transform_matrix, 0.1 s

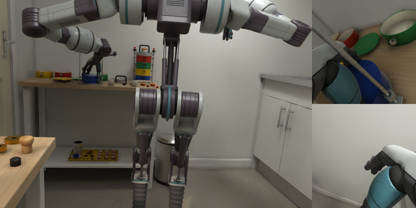R 649 -429 1159, 0 0 -100, 100 0 0, 119, tips 21 -14 152, 30 130 154, 6 130 155. L 557 490 819, 4 9 -100, -64 -77 -9, 115, tips 23 10 152, 31 -126 152, 5 -124 154. Base. Camera -1186 60 1023, 98 -1 -20, 0 -100 7
right matrix: 0.000 1.000 0.001 0.649 1.000 0.000 0.000 -0.429 0.000 0.001 -1.000 1.159; gripper: 0.119; thumb: 0.021 -0.014 0.152; index: 0.030 0.130 0.154; middle: 0.006 0.130 0.155
left matrix: 0.770 -0.637 0.038 0.557 -0.638 -0.765 0.088 0.490 -0.027 -0.092 -0.995 0.819; gripper: 0.115; thumb: 0.023 0.010 0.152; index: 0.031 -0.126 0.152; middle: 0.005 -0.124 0.154
base: 0.000 0.000 0.000

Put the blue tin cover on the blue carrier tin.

right matrix: 0.000 1.000 0.000 0.650 1.000 0.000 -0.001 -0.428 -0.001 0.000 -1.000 1.159
left matrix: 0.770 -0.637 0.031 0.556 -0.637 -0.766 0.084 0.491 -0.029 -0.085 -0.996 0.819; gripper: 0.102; thumb: 0.023 0.006 0.153; index: 0.031 -0.121 0.154; middle: 0.005 -0.121 0.155
